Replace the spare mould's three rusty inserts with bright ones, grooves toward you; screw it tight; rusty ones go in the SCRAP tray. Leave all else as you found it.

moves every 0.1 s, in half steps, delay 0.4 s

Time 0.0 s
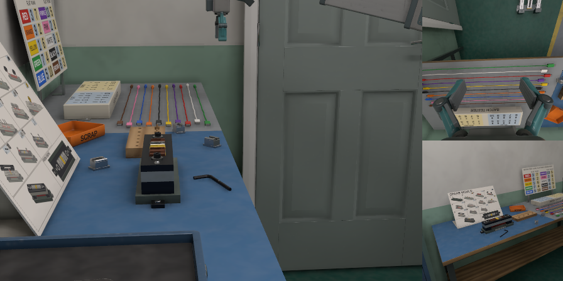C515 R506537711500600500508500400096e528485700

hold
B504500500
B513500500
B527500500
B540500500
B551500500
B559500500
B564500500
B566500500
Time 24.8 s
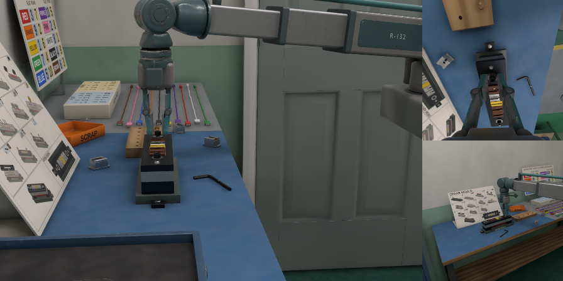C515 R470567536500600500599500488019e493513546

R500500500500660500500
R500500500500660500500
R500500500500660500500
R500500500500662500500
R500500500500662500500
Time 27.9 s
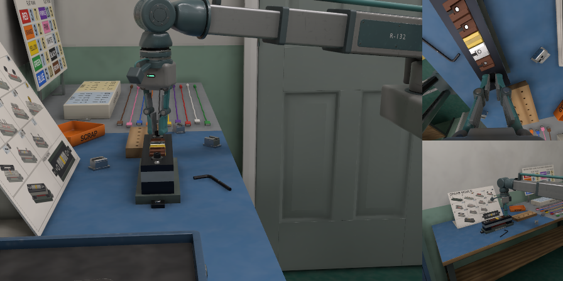C515 R470567536500600500402500521010e493513546

R502500500500346500500
R502500500500346500500
R502500500500346500500
R502500500500346500500
R502500500500346500500
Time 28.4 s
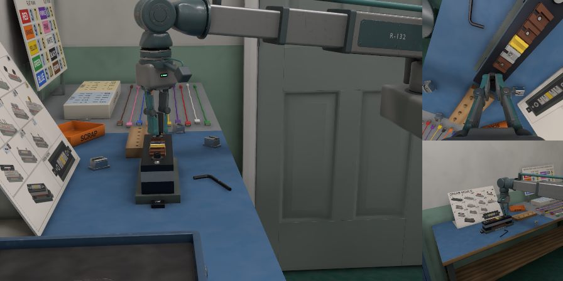C515 R470567536500600500441500419010e493513546

R502500500500346500500
R502500500500346500500
R502500500500346500500
R502500500500346500500
R502500500500346500500
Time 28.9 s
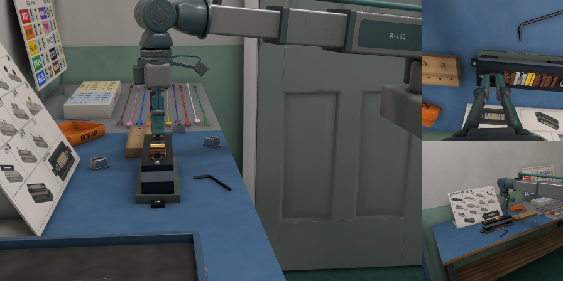C515 R470567536500600500541500409010e494513546

R502500500500346500500
R502500500500346500500
R502500500500346500500
R502500500500346500500
R502500500500346500500
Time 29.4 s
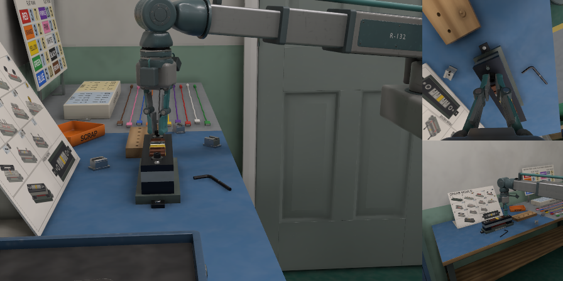C515 R470567536500600500600500490010e494513546

R502500500500346500500
R502500500500348500500
R502500500500360500500
R502500500500378500510
R502500500500416500508
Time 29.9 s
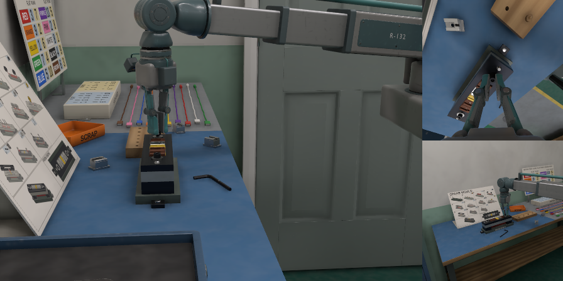C515 R470567536500600500566500575010e493513546

hold
hold
R500500500500504500500
R500500500500548500500
R500500500500598500500
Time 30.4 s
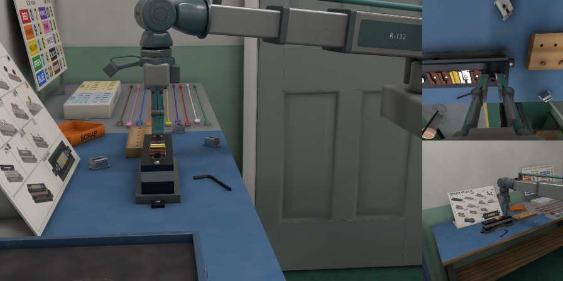C515 R471567536500600500486500599021e494513546

R500500500500636500500
R500500500500654500500
R500500500500658500500
R500500500500660500500
R498500500500662500500
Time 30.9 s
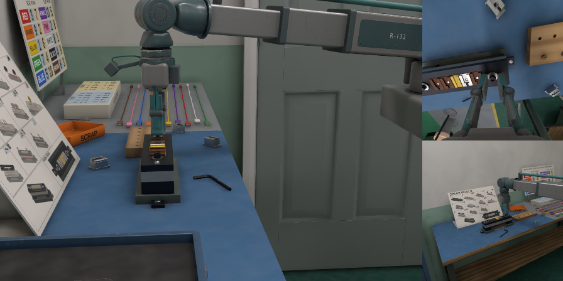C515 R471567536500600500525500597019e494513546

R498500500500662500500
R500500500500662500500
R500500500500662500500
R500500500500662500500
R500500498500662500500
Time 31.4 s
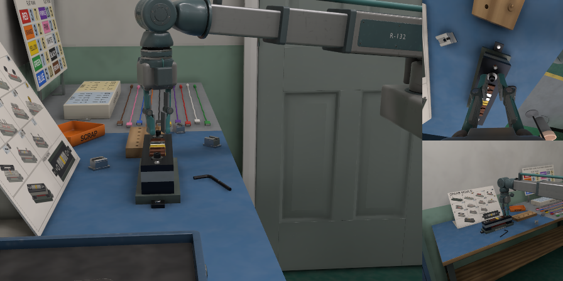C515 R471567536500600500595500532019e494513546

R500500498500662500500
R500500500500662500500
R500500500500662500500
R500500500498660500500
R500500500498660500500
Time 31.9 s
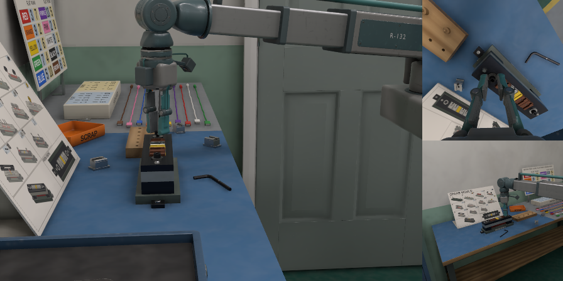C515 R470567536499600500570500429019e494513546

R500500500498660500500
R500500500500662500500
R500500500500662500500
R500500500500662500500
R500500500500662500500
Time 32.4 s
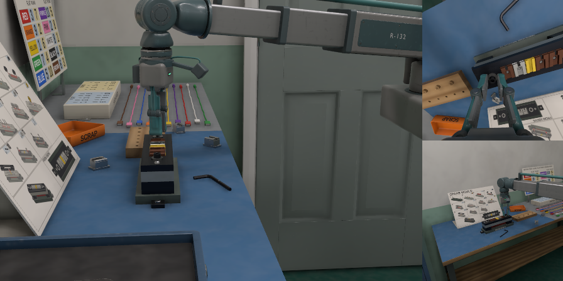C515 R471567536500600500457500410019e494513546

R500500500500662500500
R500500500500654500500
R500500500500612500500
R500500500500564500481
hold
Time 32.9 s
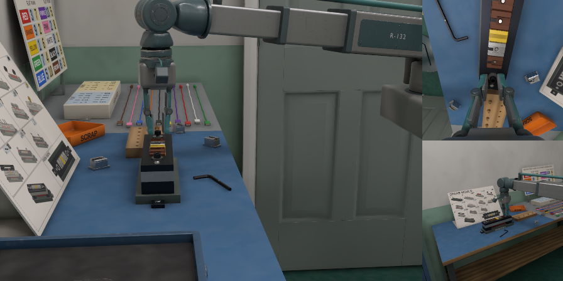C515 R470567536500600500401500488019e494513546

hold
hold
hold
hold
hold
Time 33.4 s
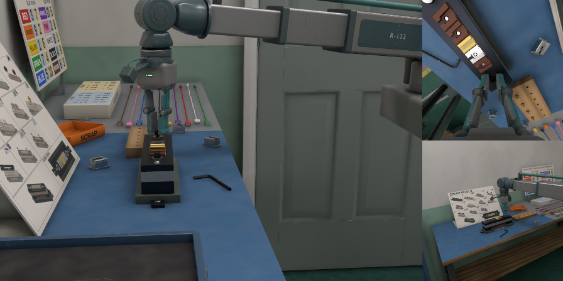C515 R470567536500600500412500547011e494513545

hold
R502500500498450500500
R502500500500400500500
R502500500500360500500
R502500500500346500500
R502500500500340500500
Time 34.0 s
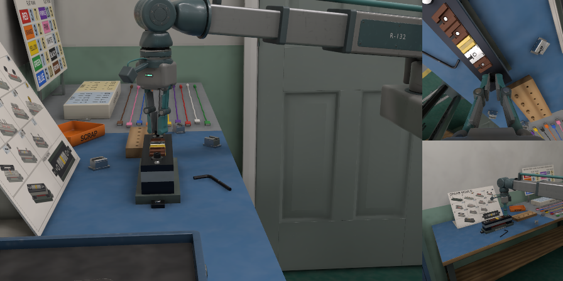C515 R470567536500600500410500543010e494513546

R502500500500338500500
R502500500500338500500
R502500500500338500500
R502500500500338500500
R502500500500338500500
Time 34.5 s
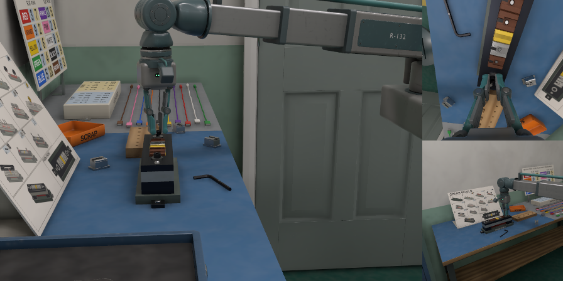C515 R470567536499600500416499446010e494513546

R502498500500338500500
R502498500502338500500
R502498500502338500500
R502496500502338500500
R502496500500338500500
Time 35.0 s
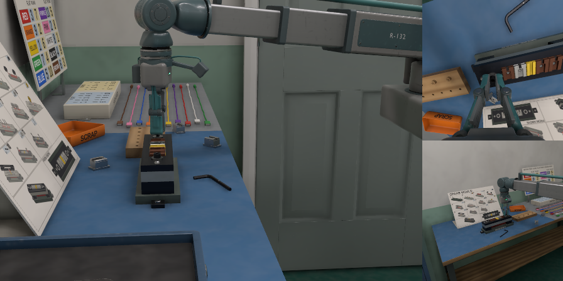C515 R470567536500600500499500400010e494513546

R502496500500338500500
R502496500500338500500
R502496500500338500500
R502496500500336500500
R502496500500336500500
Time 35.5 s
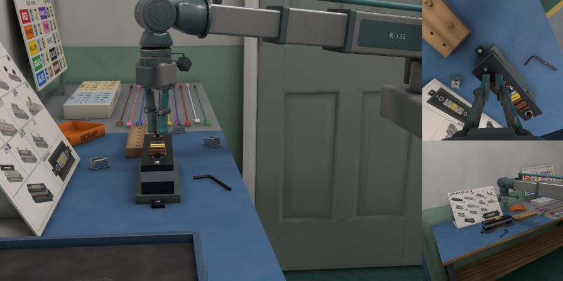C515 R470567536500600500594500465010e494512546

R502496500500338500500
R502496500500340500500
R502496500500352500500
R500498500500374500500
R502500500500414500500
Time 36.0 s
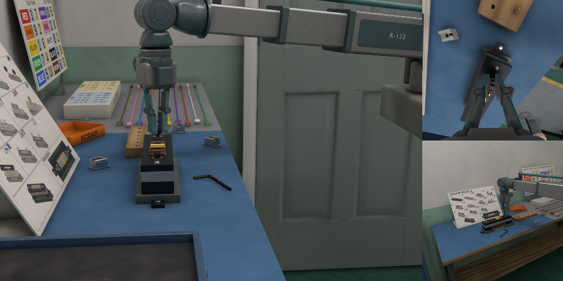C515 R470567536500600500573500568010e494512546

hold
R502500500500482500500
hold
hold
hold
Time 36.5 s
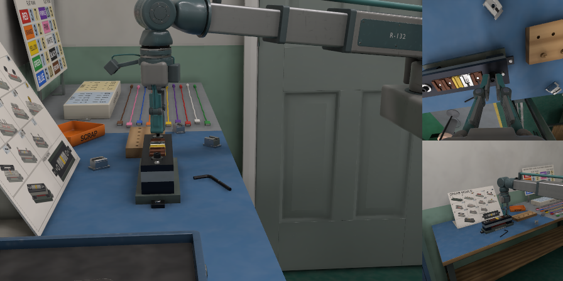C515 R470566536500600500505500600010e493512546

R500500500500500500510
R500500500500500500509
hold
R500500500
R500488496500514500500
R501468490500538500500
